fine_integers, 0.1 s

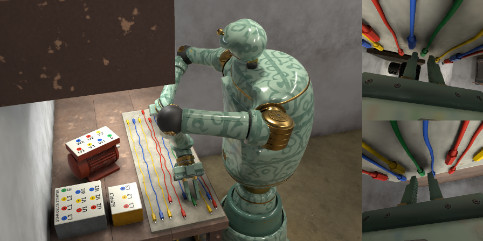R 386 -439 39, 10 -76 -65, 99 13 0, 22. L 305 161 37, -10 76 -64, -99 -13 0, 22. Base. Camera 474 1096 1020, -11 -82 -56, -99 13 0
38561,-43942,3858,15749,17957,-7335,2196,30526,16084,3657,-18239,15989,8582,2173,0,0,0

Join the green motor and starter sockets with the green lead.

38526,-43931,3100,15756,17975,-7313,2196,30550,16003,2893,-18238,16003,8556,2173,-4,-4,-1
